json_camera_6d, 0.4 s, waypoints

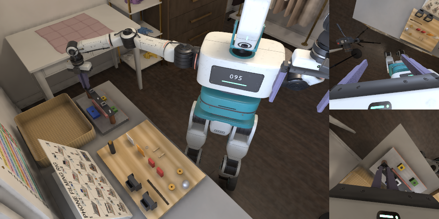R -470 -143 1382, 1 67 75, 98 12 -12, 14. L 403 -23 709, 1 67 75, -95 -23 22, 128. Base. Camera 1052, -1 -67 -75
{"right": {"position": [-0.470, -0.143, 1.382], "rotation": [0.175, -0.736, 0.655, 0.985, 0.124, -0.123], "gripper": 0.014}, "left": {"position": [0.403, -0.023, 0.709], "rotation": [-0.316, 0.709, -0.630, -0.949, -0.231, 0.215], "gripper": 0.128}, "base": [0.000, 0.000, 0.000]}

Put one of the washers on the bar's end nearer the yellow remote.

{"right": {"position": [-0.470, -0.143, 1.382], "rotation": [0.175, -0.736, 0.654, 0.985, 0.124, -0.124], "gripper": 0.029}, "left": {"position": [0.403, -0.023, 0.709], "rotation": [-0.316, 0.709, -0.631, -0.949, -0.231, 0.215], "gripper": 0.128}, "base": [0.000, 0.000, 0.000]}
